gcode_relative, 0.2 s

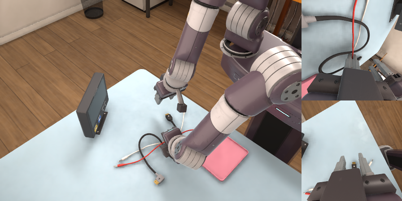R 338 -249 74, -6 -39 -92, -99 13 1, 42. L 420 -116 36, -23 -64 -73, -2 -75 66, 3. Base. Camera 741 242 762, -38 -55 -74, -81 58 -1

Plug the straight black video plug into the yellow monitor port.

T1 G91 G1 X5.5 Y12.1 Z-12.7 A-0.1 B-0.2 C-0.6 S41.8
T2 G91 G1 X-0.1 Y0.2 Z0.3 A0.0 B0.0 C0.0 S0.0
